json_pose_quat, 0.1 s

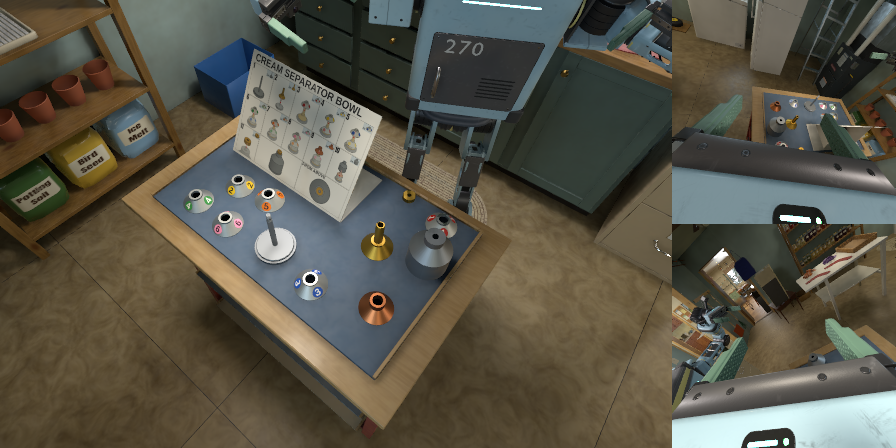R 442 -326 551, 50 85 -19, 78 -53 -33, 110. L 422 184 521, 64 -66 -39, -67 -73 13, 110. Base. Camera 1064 -186 903, -55 -11 -83, -19 98 0
{"right": {"position": [0.442, -0.326, 0.551], "rotation": [0.408, -0.724, -0.263, -0.490], "gripper": 0.110}, "left": {"position": [0.422, 0.184, 0.521], "rotation": [0.251, 0.789, -0.269, 0.493], "gripper": 0.110}, "base": [0.000, 0.000, 0.000]}

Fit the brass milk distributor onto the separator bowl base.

{"right": {"position": [0.443, -0.336, 0.544], "rotation": [0.407, -0.731, -0.249, -0.488]}, "left": {"position": [0.421, 0.184, 0.521]}}
